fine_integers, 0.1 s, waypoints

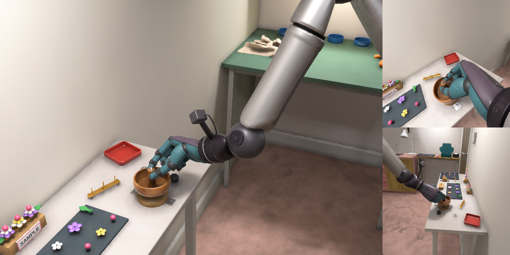R 655 -33 76, 72 29 -63, 37 -93 -1, 5, tips 15 32 125, 16 61 126, 6 44 74, -10 40 66, -21 39 60. Camera 507 717 640, 7 -86 -51, -100 -8 0
65519,-3337,7571,-26426,-5031,-12676,474,1451,3234,12496,1567,6058,12590,618,4357,7433,-992,4030,6630,-2136,3883,6001

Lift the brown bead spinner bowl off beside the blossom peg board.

65496,-3361,8687,-26483,-5117,-12672,0,1651,4833,11896,1767,4458,11990,618,4357,7233,-992,4030,6330,-2036,3883,5701
